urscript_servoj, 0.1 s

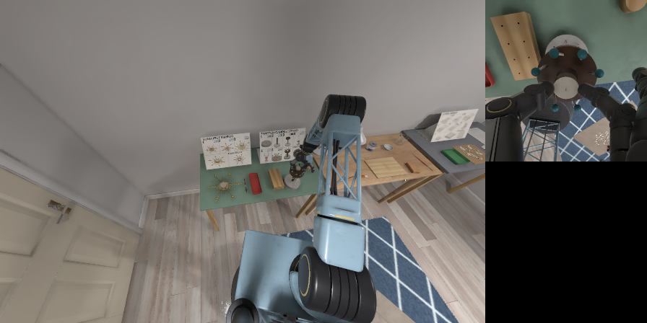R joints 3 66 -4 86 8 28 70, 786 -74 1009, 0 0 -100, 14 -99 0, 33, tips 0 -30 176, 30 100 174, 0 27 178, -30 100 173. Torso joints 861. Base. Camera 13 218 2010, 60 11 -79, 18 -98 0
servoj([0.0538, 1.1502, -0.0726, 1.4994, 0.1456, 0.4942, 1.2179])
rq_move(199)
set_thumb([0.000, -0.030, 0.176])
set_index([0.030, 0.100, 0.174])
set_middle([0.000, 0.027, 0.178])
set_ring([-0.030, 0.100, 0.173])
set_torso([0.861])
set_base([0.000, 0.000, 0.0000])

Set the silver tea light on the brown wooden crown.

servoj([0.0551, 1.1547, -0.0725, 1.4961, 0.1458, 0.4929, 1.2170])
rq_move(224)
set_thumb([0.000, -0.025, 0.175])
set_middle([0.000, 0.020, 0.176])
set_base([0.000, 0.000, -0.0005])
